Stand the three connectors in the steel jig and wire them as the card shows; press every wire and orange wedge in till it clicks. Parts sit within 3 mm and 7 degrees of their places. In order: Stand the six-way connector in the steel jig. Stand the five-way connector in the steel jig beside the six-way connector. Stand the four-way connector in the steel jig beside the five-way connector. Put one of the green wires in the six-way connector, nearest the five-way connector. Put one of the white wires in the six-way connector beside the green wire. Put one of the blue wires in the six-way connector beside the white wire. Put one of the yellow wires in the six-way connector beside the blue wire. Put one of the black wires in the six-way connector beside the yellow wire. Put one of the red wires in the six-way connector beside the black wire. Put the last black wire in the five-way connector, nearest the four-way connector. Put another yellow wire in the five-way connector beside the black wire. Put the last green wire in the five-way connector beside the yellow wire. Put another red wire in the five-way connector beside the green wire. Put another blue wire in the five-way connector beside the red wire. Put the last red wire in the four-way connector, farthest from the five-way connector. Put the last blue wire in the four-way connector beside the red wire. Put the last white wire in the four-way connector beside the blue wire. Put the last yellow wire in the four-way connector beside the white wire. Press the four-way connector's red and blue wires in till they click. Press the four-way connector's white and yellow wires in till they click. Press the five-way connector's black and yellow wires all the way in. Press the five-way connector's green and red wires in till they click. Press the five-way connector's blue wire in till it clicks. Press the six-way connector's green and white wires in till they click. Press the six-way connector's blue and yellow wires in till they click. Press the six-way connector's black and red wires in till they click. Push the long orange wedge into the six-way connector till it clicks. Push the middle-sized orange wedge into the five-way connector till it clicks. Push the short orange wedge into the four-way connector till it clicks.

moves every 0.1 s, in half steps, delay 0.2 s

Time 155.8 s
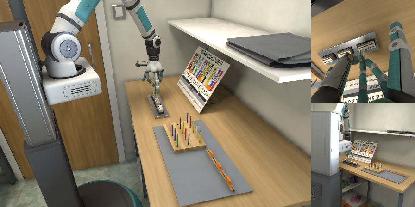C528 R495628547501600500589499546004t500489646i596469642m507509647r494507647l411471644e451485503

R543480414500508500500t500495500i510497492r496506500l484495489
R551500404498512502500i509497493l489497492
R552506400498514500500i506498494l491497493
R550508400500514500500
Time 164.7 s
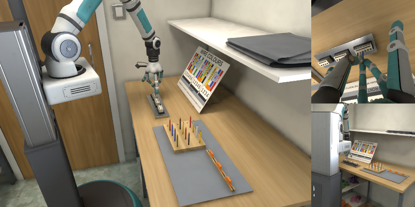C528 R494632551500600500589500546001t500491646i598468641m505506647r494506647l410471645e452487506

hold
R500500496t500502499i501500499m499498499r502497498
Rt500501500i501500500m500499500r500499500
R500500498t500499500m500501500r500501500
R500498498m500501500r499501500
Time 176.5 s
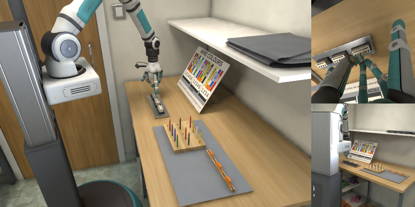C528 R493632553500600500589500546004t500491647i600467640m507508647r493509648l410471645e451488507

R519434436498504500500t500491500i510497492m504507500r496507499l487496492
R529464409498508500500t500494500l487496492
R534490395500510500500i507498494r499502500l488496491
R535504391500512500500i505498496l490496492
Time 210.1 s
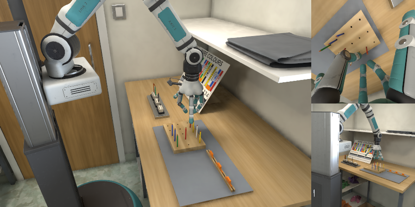C528 R535625459499600501598501521022t500481647i613464629m511515647r489515646l388463629e469484458

R500544496
R498532500
R498516500
hold
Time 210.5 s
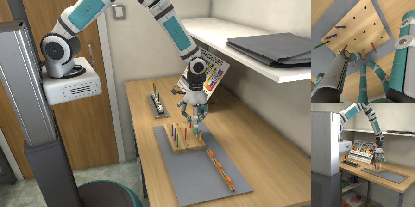C528 R538633454500600500598501520022t500481647i613464629m511515647r489515646l388463629e475490456

hold
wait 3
R498498500
R498498502
hold
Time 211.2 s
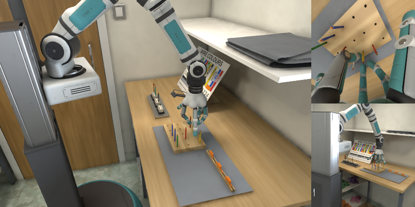C528 R538635454500600500598500520022t500481647i613464629m511515647r489515646l388463629e476492456

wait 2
R498500500t500504500m498497500r502498500
R496502502t500506500m497496500r503497500
Rm497496500r503496500
R498500500t500506500m497495500r503496500
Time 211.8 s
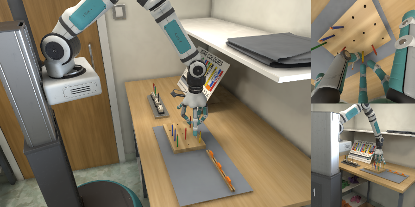C528 R538635454500600500598500520021t500481647i613464629m511515647r489515646l388463629e476492456

Rt500506500m497495500r503496500
Rt500506500m497495500r503496500
Rt500506499m496495499r503496500
R498496500t500505500m495494502r503495500
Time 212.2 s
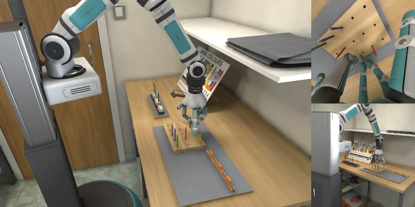C528 R538636455500600500598500520009t500489647i613464629m508510647r492511647l388463629e476492457

R498484500t500502499m495495501r501498499
R498470500t500505496i499500501m497496495r503496496l501501502
R492450505t500509493i495501504m494493490r505493494l504501503
R485438515500498500500t500509494i494502505m496495491r505494495l506502505
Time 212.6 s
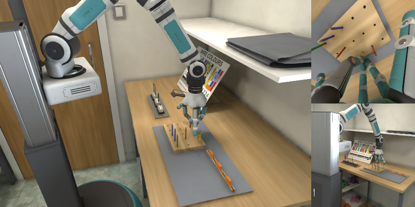C528 R538635455500600500598500520002t500493648i613464629m506507651r493509648l388463629e475491457

R471450538500496500500t500506496i494502505m497497495r503496497l506502505
R455470562500494502500i494502505m497498498l506502505
R444486577500490502500t500505498i494502505r504495497l506502505
R438490581500488500500i494502505m497498498r504494497l506502504
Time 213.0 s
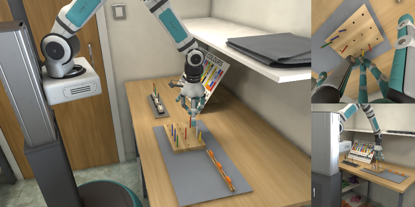C528 R535624459500600500598500521000t500494646i607465634m505505646r493509647l393465633e469484459

R436492583502488500500i494502504l506502504
R436492583502488500500t500506497r504493496l506502504
R438492583502486500500i498500501m496498498l507502504
R438492583500486502500t500505497i497501502r504494496l507502504
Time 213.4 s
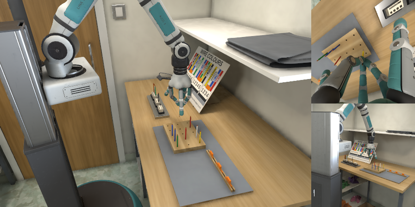C528 R522622476500600500596500529001t500494647i601467639m505505646r493509647l399467639e461478467

R436492583500488502500t500506496i496501502r505493495l507502504
R438492583502488500500t500507496m496497497r505492495l505502503
R436492583502488500500t500508495m495497496r506492494
R438492581502490502500i497501502m495497497l502501501
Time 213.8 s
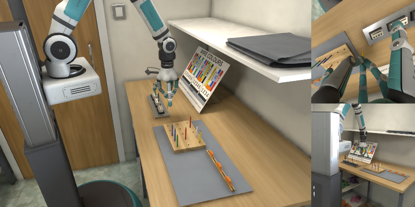C528 R509621494500600499592500538000t500494646i597468642m505505646r493509647l407470643e454474475

R444496581i496501502
R456500578t499507496
R484514572
R511526561
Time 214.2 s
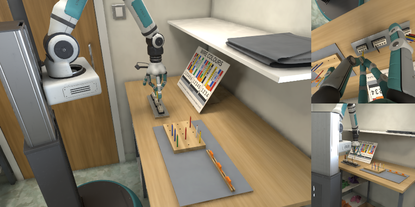C528 R496619513500600500590500544000t500494646i593470644m505505646r493509647l410471645e447472483

R520526545t499506497i498501500m496498498r505492495
R516516525t499505497m497499498l501500500
R507506509i499500500m497500499r505493496
Rt499505497i501500500l499500500
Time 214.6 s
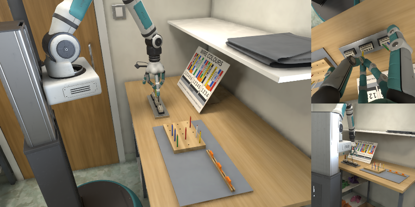C528 R496624526499600500590501544000t500494646i590471645m505505646r493509647l410471645e450477491

Rt499505497
hold
hold
Ri501500500r505492495l500500499
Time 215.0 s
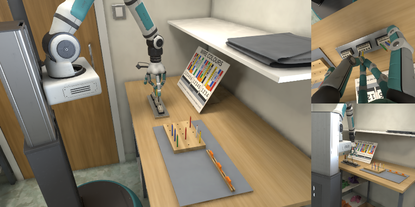C528 R497625528499600500590500544001t500494646i590471645m505506646r493509647l410471645e451478492

hold
R500498496
hold
R500498496
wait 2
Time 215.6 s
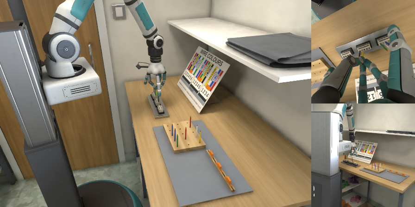C528 R497625528499600500590500544001t500494646i591471645m505506646r493509647l410471644e451478492

R504500496500498498500
R508502493t499505497m498499499r506492494
R509504493498500500500
R509504493
R506506496
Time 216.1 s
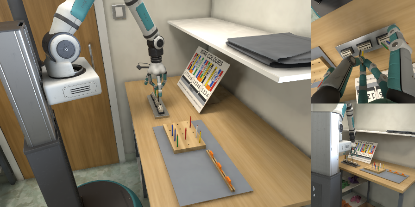C528 R498626527500600500589500545001t500494646i591471645m505506646r493509647l410471644e452479492

R502506496
R500506498
R498506498
R498506498
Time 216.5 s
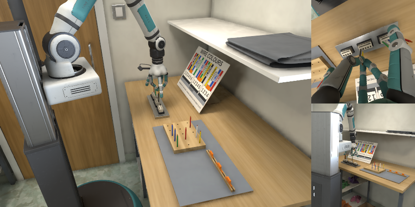C528 R499627527500600499589501545001t500494646i591471645m505506646r493509646l410471644e453480493

R498506496
R498508498
R496510498
R496512498
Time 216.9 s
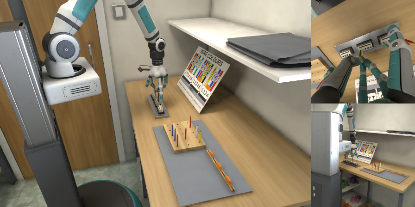C528 R499629527500600499589501545001t500494646i591471645m505506646r493509646l410471644e454481493

R494512498t499505497m498500499r506491494
R494510498502500500500
R496508498
hold
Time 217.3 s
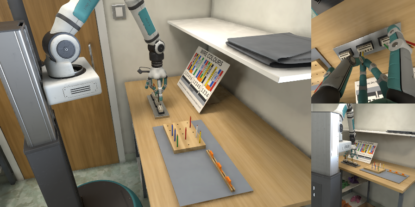C528 R498632527500600499589501545001t500494646i591471645m505506646r493509646l410471644e455482495

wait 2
R500500498t499504498m498500500r504493496
Rt500501499m499500500r502498499
Rt500499500m500501500r500501500
R498498496m501501500r500501500
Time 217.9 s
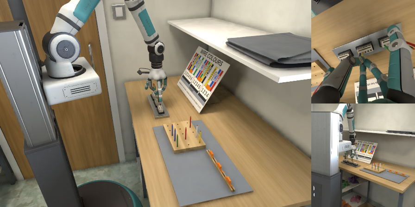C528 R498633527500600500589500545001t500493646i591471645m505506646r493509646l410471644e456483495

R498488496t500499500r499501500
R500470496t500499500m501501500
R501442490t500496500i501500499m502503500r498502500l499500499
R504422476t500492500i508497495m504506500r496505499l492497496
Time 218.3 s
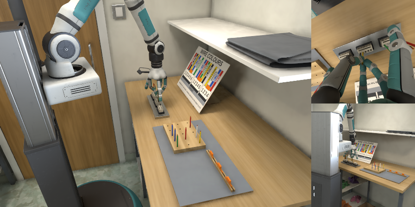C528 R498631527500600500589500545004t500492647i591471645m506507646r492510647l410471644e455482495

R510432447500504500500t500490500i513496492m505508500r496506499l488496493
R516454419500506500500i515495490r497505500l484494490
R518482402500508500500i514495490r499502501l489496492
R520500396500510500500i510496492l491497494
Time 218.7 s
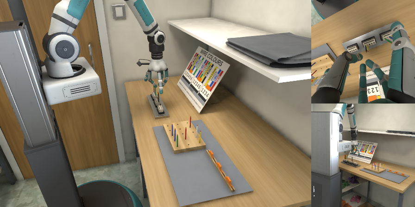C528 R499618519500600500590500543017t500483646i599468640m510512646r489514646l402468640e448474487

R520508394498510500500i507498494l494498495
R520510394498510500500l495498496
R520510394498510500500
R518510394498512500500
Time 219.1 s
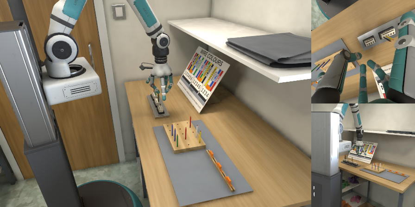C528 R504618497500600500593500537022t500481647i611464631m511515646r488516647l389464631e449472476

R518508394500512498500l496499496
R520508394500510498500
R520508394498510500500
R520510394498510500500
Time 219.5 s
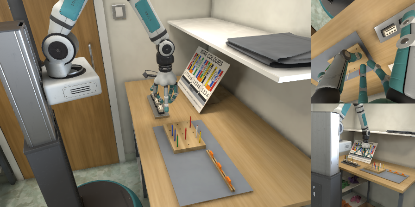C528 R508620475500600501596500529022t500481647i612464629m511515646r489516647l390464631e452472467

R520510396498508498500
R520508396498508498500
R520508396
R518510398498502500500
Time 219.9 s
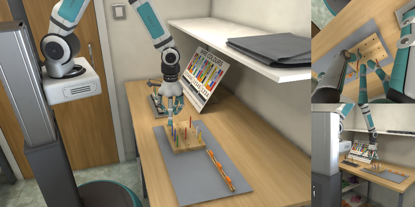C528 R513622452500600500597500523022t500481647i612464629m511515646r489516647l389464631e456474457

R515512415
R511518435
R505532463
R501546486
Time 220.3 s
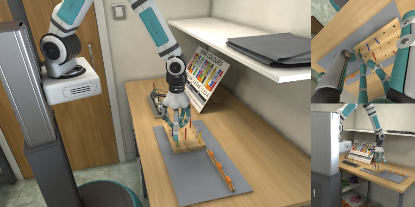C528 R517625432500600500598500521022t500481647i612464629m511515646r489516647l389464631e460478447

R500544498
R498532500
R498516500
R498504500
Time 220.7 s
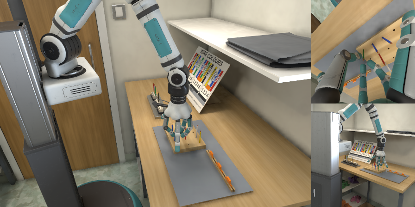C528 R518634429500600500598500521022t500481647i612464629m511515646r489516647l389464631e466483443

hold
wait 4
R496498502
hold
R496498502
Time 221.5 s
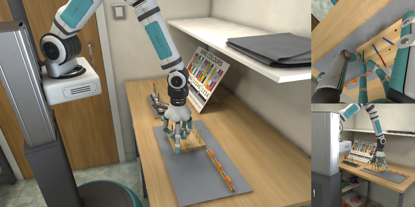C528 R518635429500600500598500521022t500481647i612464629m511515646r489516647l389464631e467485443

hold
hold
R498500498502502500500t500502500m499500500r502498499l498499498
R498502498t500505500m497497501r503495500
R498502500
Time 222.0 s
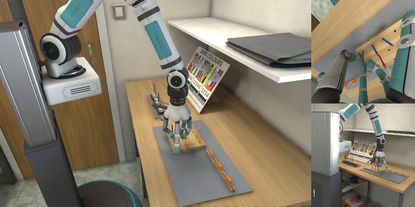C528 R517635430500600500598500521022t500481647i612464629m511515646r489516647l389464631e467485443

Rt500505500m497496500r503496500
Rt500505500m496495499r504495499l498500498
Rt500505500m496495499
Rt500505500m497496500r503496500
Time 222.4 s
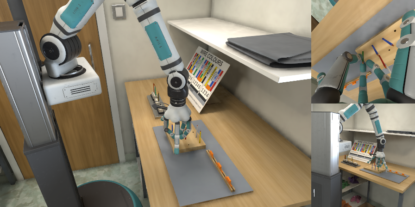C528 R517636430500600500598500520013t500486647i612464629m509513647r491511647l389463631e468485442

Rt500505500m497496500r503496500
R498486500t500505500m496495501r504495502
R496468500t500500499m495494502r502498500
R496440502t500504497m497497497r503496496l498499498
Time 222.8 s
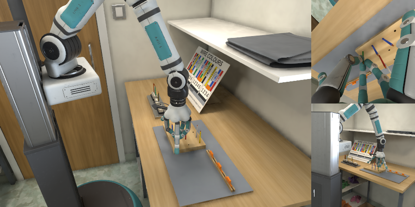C528 R517636430500600500598500520004t500491647i612464629m507509647r493508648l390464632e468485443

R495418508t500508495i496501504m496494493r505494493l500500499
R490408525500498500500t500511494i494502505m495494492r506493493l503501503
R482414546500494500500l506502505
R473436570500492500500i494502505l506502505
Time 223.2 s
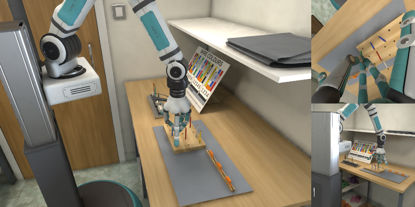C528 R517624430500600500598500520001t500491647i612464630m505507648r494507647l390464632e460478445

R467462587500492502500t500508495i494502505l505502504
R463484595500492502500i494502504l504501503
R464498599500490500500i494502504r505492495l503501502
R462506599502490500500i493502504
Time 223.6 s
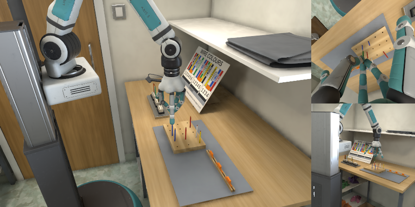C528 R512611444500600500597500525001t500493646i605466636m505507647r495507647l397467638e448469453

R462508597502490502500i493502504
R464508597502488502500i493502504m495492495l502501501
R466506599502488500500i493502504l503501502
R464506599502490500500
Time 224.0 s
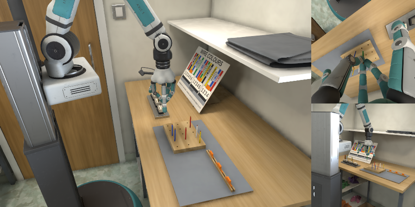C528 R504611466500600499595500532001t500493646i597469641m505507647r494507647l400468640e443467461

R464506597502490500500i496501502l504501502
R464508597502490500500
R464508597502492500500
R468510599502494500500l503501501
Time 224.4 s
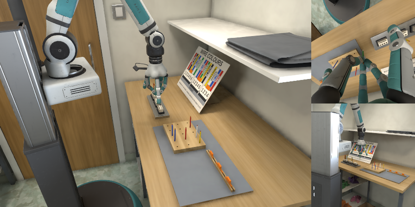C528 R496613487500600499592500539001t500493646i591471645m506507647r494507647l403469642e441466470

R476512598502496502500m494493494l503501502
R494522597502498502500l504501502
R513532591
R528538578
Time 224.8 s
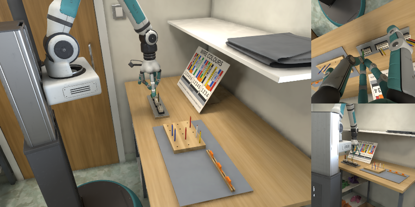C528 R490615509500600499590500544001t500493646i590471645m506507647r494507647l407470643e441468479

R531536564
R526526544
R516516527
R507506511t500506497m496494496r505493495l501501500
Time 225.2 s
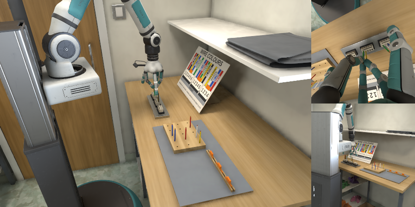C528 R494623526500600499590501544001t500493646i590471645m505507647r494507647l410471645e448476491

Rt500505498r504494496l501500500
hold
Ri501500500m496495496l499500499
hold
